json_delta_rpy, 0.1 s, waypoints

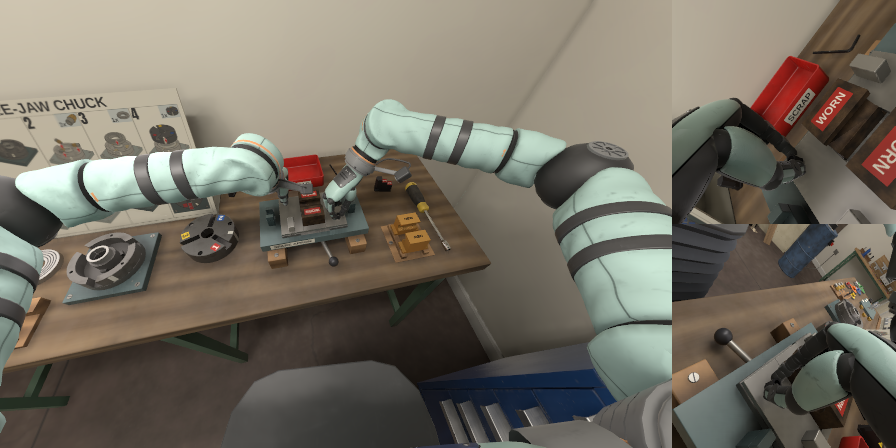R 476 -49 94, 0 0 -100, -41 91 0, 0, tips 12 31 104, 13 48 106, 6 37 53. L 533 73 94, 0 0 -100, -100 2 0, 0, tips 14 -31 104, 14 -48 105, 5 -38 52. Base. Camera 157 -8 490, 59 -7 -80, -9 -100 2

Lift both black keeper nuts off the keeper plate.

{"right": {"position": {"x": 0.1, "y": -1.0, "z": -0.7}, "rotation": {"roll": -0.2, "pitch": 0.1, "yaw": -0.5}, "grip": 0.01, "thumb": {"thumb_x": 1.9, "thumb_y": 9.2, "thumb_z": -3.1}, "index": {"index_x": 1.8, "index_y": -12.6, "index_z": -4.8}, "middle": {"middle_x": -0.1, "middle_y": 0.0, "middle_z": -0.1}}, "left": {"position": {"x": -0.2, "y": -0.6, "z": 0.4}, "rotation": {"roll": 0.1, "pitch": 0.0, "yaw": -0.1}, "thumb": {"thumb_x": 1.1, "thumb_y": -8.3, "thumb_z": -2.6}, "index": {"index_x": 1.3, "index_y": 10.4, "index_z": -4.2}, "middle": {"middle_x": 0.0, "middle_y": 0.0, "middle_z": -0.1}}, "base": {"forward": -0.1, "left": 0.0, "turn_left": 0.0}}
